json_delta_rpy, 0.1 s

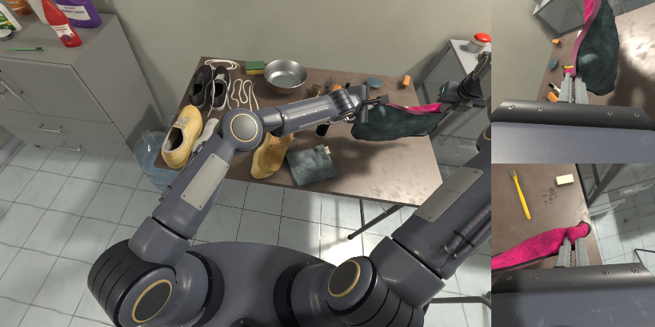R 631 -597 948, 37 -25 -90, -30 -94 13, 6. L 648 -365 930, 55 -69 -47, -72 -11 -68, 3. Camera 42 3 1492, 52 4 -85, 8 -100 0

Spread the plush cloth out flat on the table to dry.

{"right": {"position": {"x": 3.0, "y": -2.4, "z": -3.0}, "rotation": {"roll": -0.5, "pitch": 0.3, "yaw": 2.7}}, "left": {"position": {"x": 3.0, "y": -0.7, "z": 0.7}, "rotation": {"roll": 0.4, "pitch": -0.7, "yaw": -0.5}, "grip": 0.04}}
